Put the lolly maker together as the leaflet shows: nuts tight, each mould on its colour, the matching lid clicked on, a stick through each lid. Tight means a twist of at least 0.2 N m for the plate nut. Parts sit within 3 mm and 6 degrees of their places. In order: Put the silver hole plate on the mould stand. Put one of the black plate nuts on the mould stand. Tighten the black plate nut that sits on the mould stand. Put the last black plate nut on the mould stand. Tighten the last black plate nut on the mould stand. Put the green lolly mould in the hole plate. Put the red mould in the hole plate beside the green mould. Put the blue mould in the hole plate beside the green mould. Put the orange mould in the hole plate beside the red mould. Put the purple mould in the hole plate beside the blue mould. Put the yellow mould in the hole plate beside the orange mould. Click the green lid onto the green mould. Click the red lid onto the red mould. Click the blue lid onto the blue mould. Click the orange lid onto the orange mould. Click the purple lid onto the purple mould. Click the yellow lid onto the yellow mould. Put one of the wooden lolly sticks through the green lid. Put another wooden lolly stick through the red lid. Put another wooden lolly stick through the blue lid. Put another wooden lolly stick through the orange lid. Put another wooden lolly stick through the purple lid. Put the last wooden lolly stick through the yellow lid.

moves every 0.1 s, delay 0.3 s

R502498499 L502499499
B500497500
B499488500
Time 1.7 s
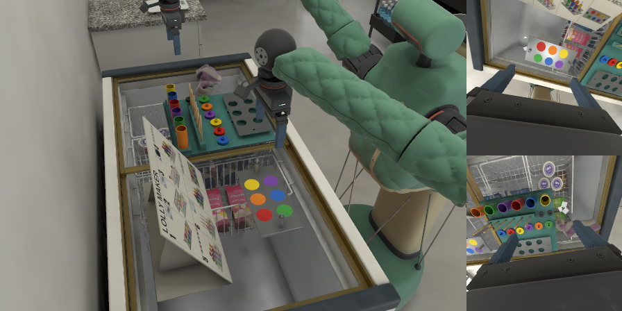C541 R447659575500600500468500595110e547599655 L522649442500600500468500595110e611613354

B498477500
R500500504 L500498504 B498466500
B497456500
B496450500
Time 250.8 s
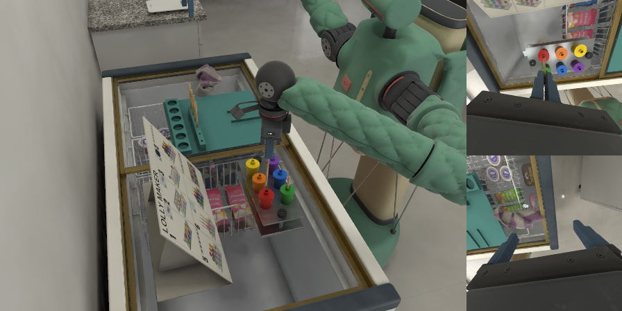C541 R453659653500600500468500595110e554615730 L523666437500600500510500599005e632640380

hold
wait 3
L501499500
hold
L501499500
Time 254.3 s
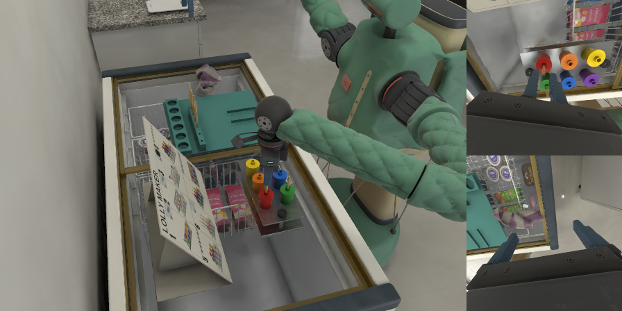C541 R453659654500600500468500595110e554615730 L523686438500600500510500599022e634648378

L473488547500498500500e451478518
L472493548500498500500e450480520
L472495549e449482522
L472496549501499501500e450484524
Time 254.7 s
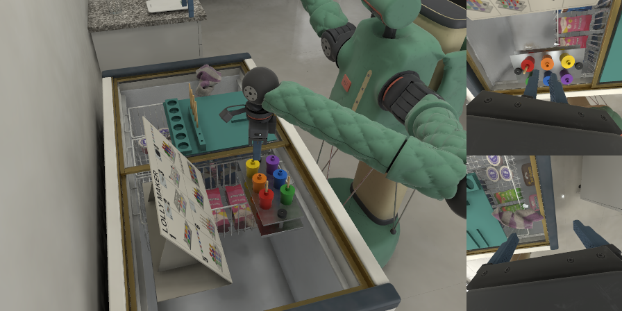C541 R453659654500600500468500595110e554615730 L513675455500600499506501600022e617636385

L471497549501498501500e449485527
L472498548e451487528
L473497548500499500500e451488530
L473497548500499500500e452490532
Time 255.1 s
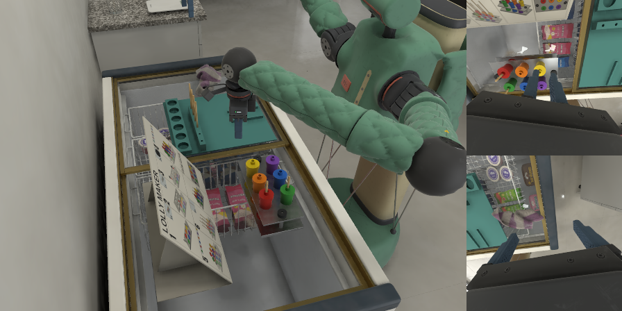C541 R453659654500600500468500595110e554615730 L501674475500600500503500600022e598628395

L472497548e453490535
L471498549500498501500e453492537
L471499549e455494538
L472500548501498501500e456496540
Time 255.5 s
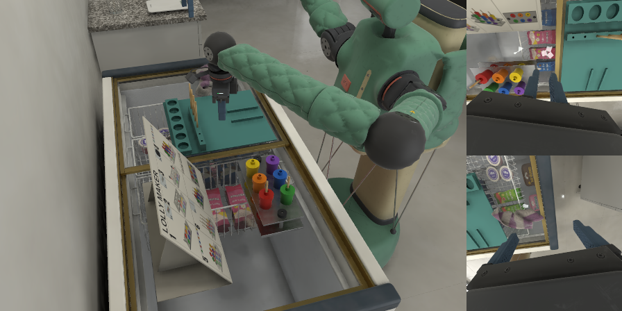C541 R453659654500600500468500595110e554615730 L490673493501600500502500600022e584624404

L473502547501498500500e458499540
L473506547501498501500e458502541
L477512540500498501500e463507536
L482518531500498501500e470509529
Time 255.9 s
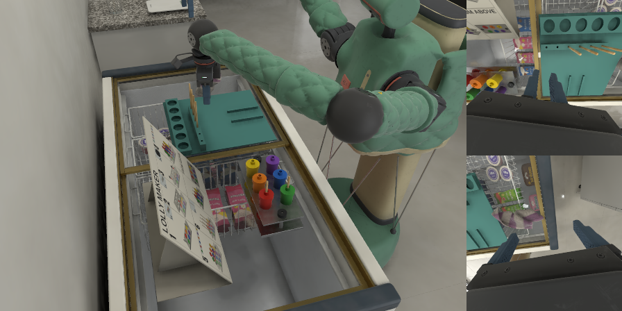C541 R453659654500600500468500595110e554615730 L476674516501600500499500600022e563619424

L490518518
L496514508
L500507501
hold
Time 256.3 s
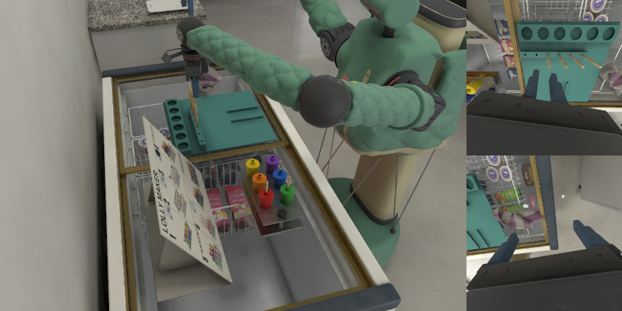C541 R453659654500600500468500595110e554615730 L469680529500600500496500600022e554620433

hold
L501499500
hold
L502502500
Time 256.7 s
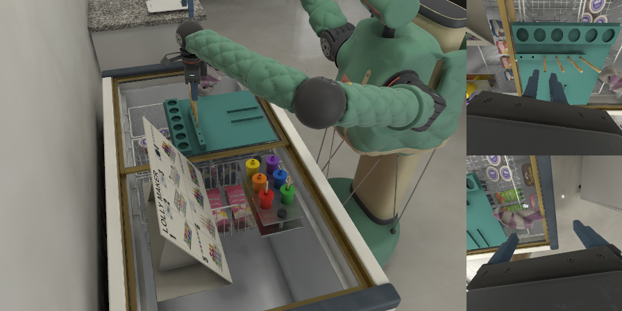C541 R453658654500600500468500595110e554615730 L468683531500600500496500600022e551622435

L502507500
L502515499
L501522499
L501523499e491513503
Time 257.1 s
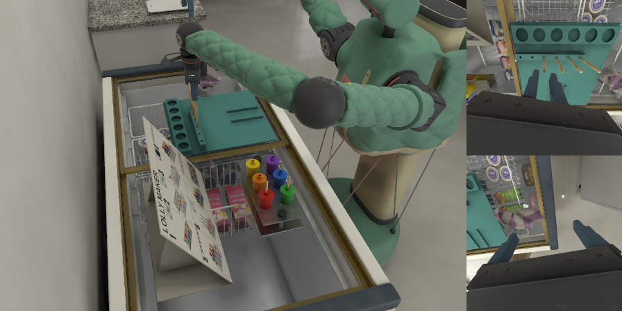C541 R453659654500600500468500595110e554615730 L468684531500600500496500600022e551622435

L501516500e493508504
L502508500
hold
hold
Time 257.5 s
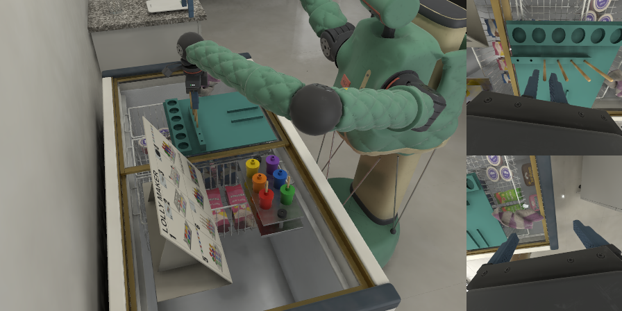C541 R453659654500600500468500595110e554615730 L468693531500600500496500600022e550626434

hold
hold
L501499500500500500478
hold
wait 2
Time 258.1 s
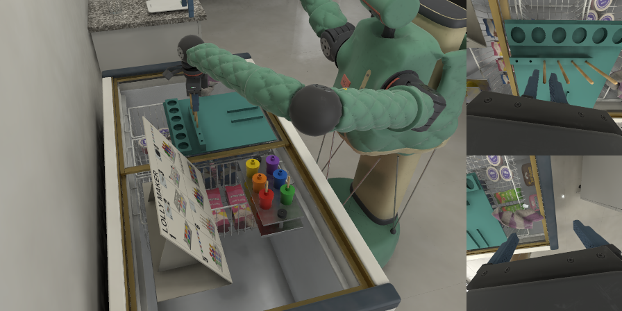C541 R453659654500600500468500595110e554615730 L468694531500600500496500600022e549627434

hold
hold
L501495499
L501488499
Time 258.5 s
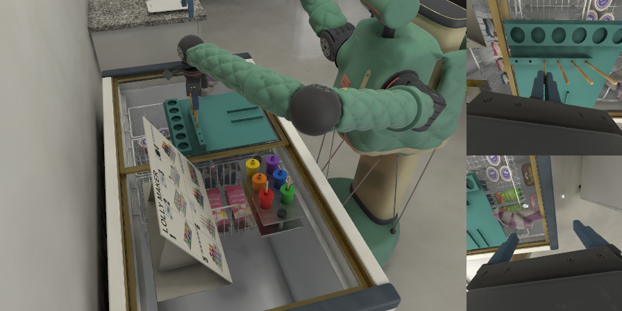C541 R453659654500600500468500595110e554615730 L468694531500600500496500600005e549627434

L502479499
L503470499
L508464492
L518462481e516487489
L528467469e526488478
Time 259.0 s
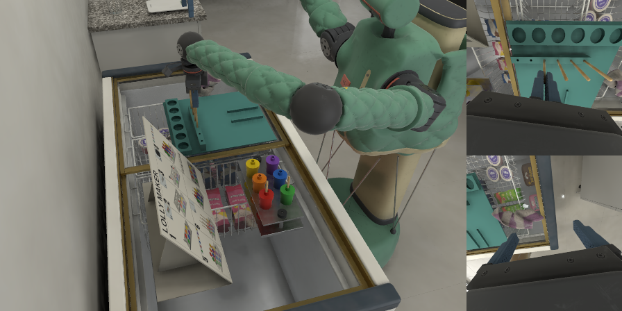C541 R453659654500600500468500595110e554615730 L468689531500600500496500600005e551624434

L536472461e532492470
L539480458e534499467
L540483457e536502466
L539486458e536504468
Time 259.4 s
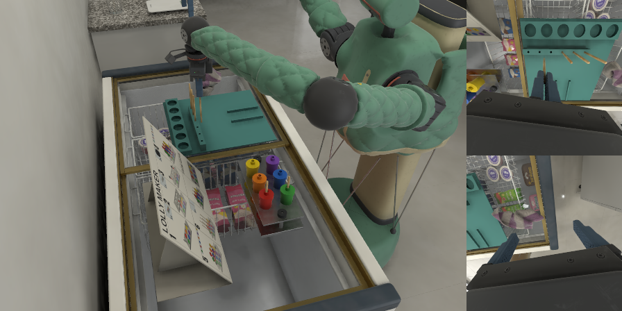C541 R453659654500600500468500595110e554615730 L476675522499600500496500600005e563618425

L539486457e539505468
L540486456e540506469
L540486457e541508471
L540486457e542509472
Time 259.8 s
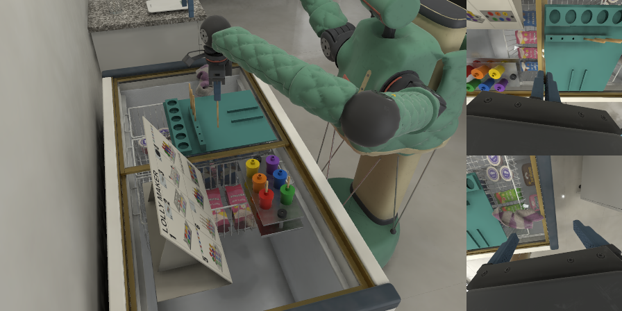C541 R453659654500600500468500595110e554615730 L492668504499600500496500600005e580619409

L541488456e544512473
L540488456e544513475
L540490456e544515477
L540493456e545517478
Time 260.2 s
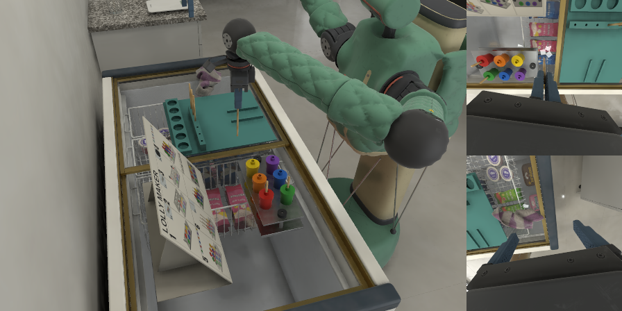C541 R453659654500600500468500595110e554615730 L508663486499600500497500600005e600622396

L541498456e546521479
L536506461e540523482
L528513469e531522486
L518516480
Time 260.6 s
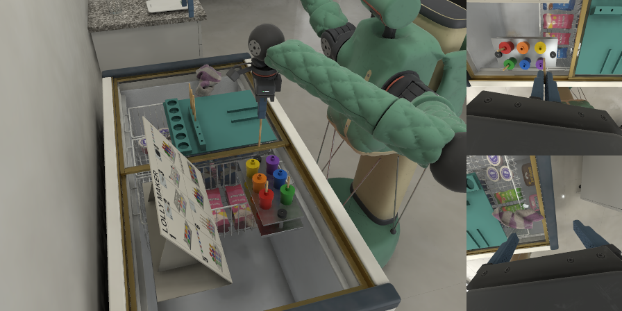C541 R453659654500600500468500595110e554615730 L524660468499600500496500600005e621629386

L509514491
L503508497
hold
hold
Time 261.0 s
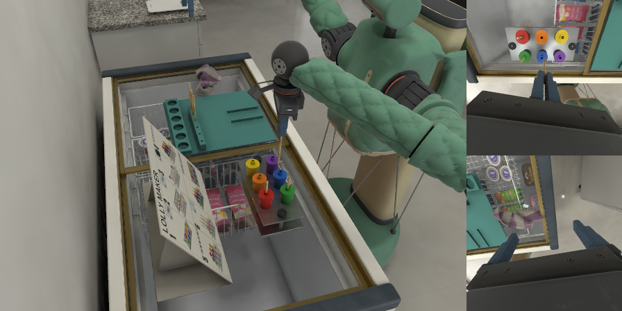C541 R453659654500600500468500595110e554615730 L534665457500600500497500600005e632636382

L502499500
hold
hold
L502504499
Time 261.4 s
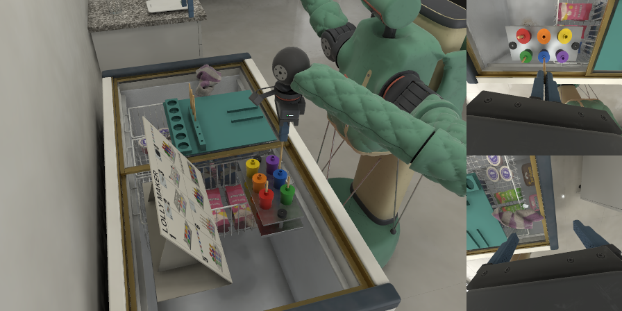C541 R453659654500600500468500595110e554615730 L534667457500600500496500600005e632637381

L503510500
L503516500
L502521500
L502531499e500510497
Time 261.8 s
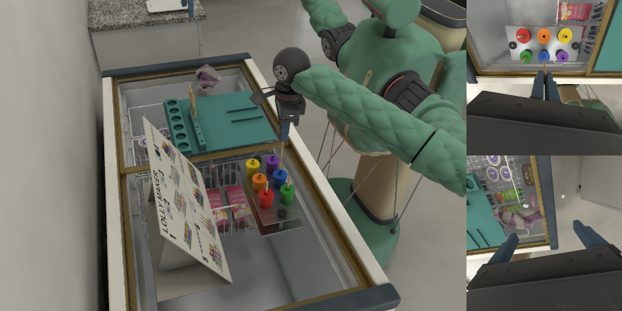C541 R453659654500600500468500595110e554615730 L534668457500600500496500600005e632637381

L502540499e499513497
L502543499e499515496
L501539499e496515497
L501527500e496510498
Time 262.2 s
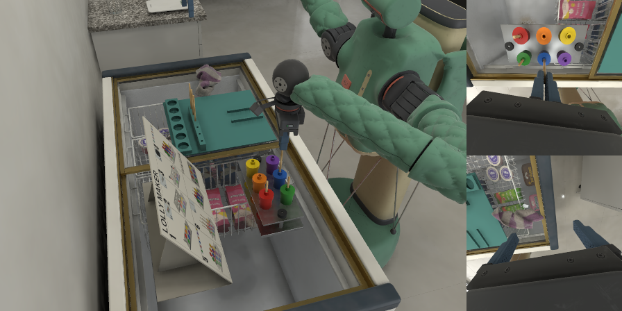C541 R453659654500600500468500595110e554615730 L534677457500600500496500600005e633641380

L501515500
L501506500
hold
hold
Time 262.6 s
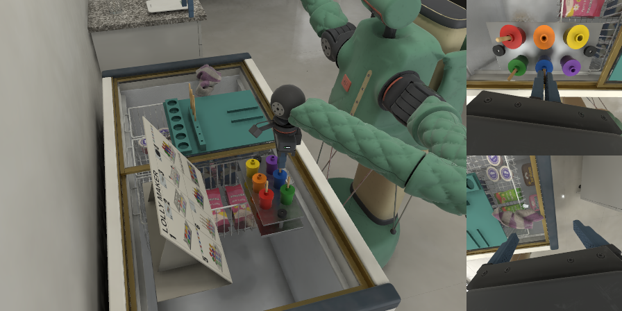C541 R453659654500600500468500595110e554615730 L535694457500600500496500600005e633647379

hold
L501499500500500500517
hold
hold
hold
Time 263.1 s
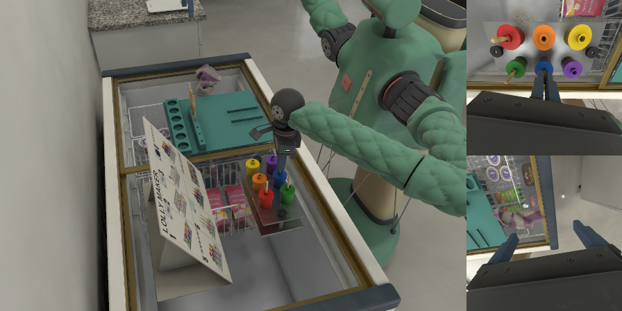C541 R453659654500600500468500595110e554615730 L535695457500600500496500600005e633647378

L502496499
L502490499
L501481500
L499473502
